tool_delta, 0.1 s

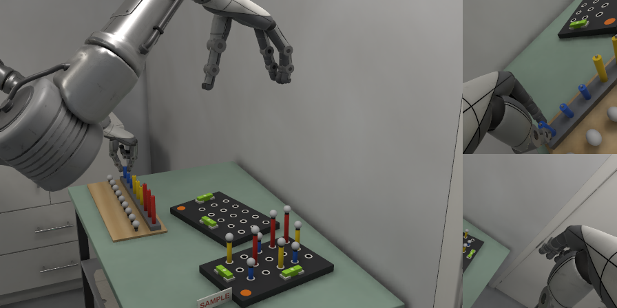R 17 228 942, 0 100 0, 92 0 40, 104, tips 9 -10 133, 25 112 135, 7 113 135, -11 113 131. L -341 735 1815, 0 100 0, -99 0 -15, 0, tips 16 -38 134, 17 -61 136, 7 -47 75, -11 -44 67. Base. Camera 792, 0 36 93, 100 0 0

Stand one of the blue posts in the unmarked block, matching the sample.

R500500500 L509493470500500499500t501486495i502515495m500500497r500500497 B500500500
